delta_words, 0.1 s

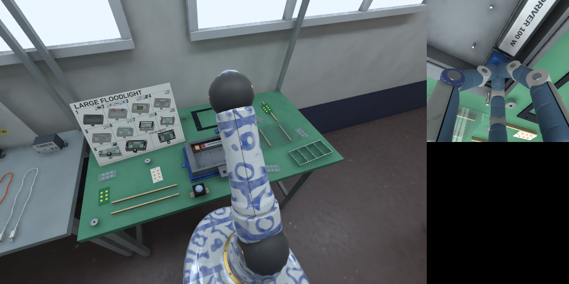R 77 671 589, 0 100 1, -30 -1 95, 0, tips 0 -7 144, 6 1 144, -3 2 144. Base. Camera 1538, 0 77 64, 100 0 0

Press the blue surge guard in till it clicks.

R down 13 near 1 tipaway 0 open 52t500531475i461480457m538478455 B500500500
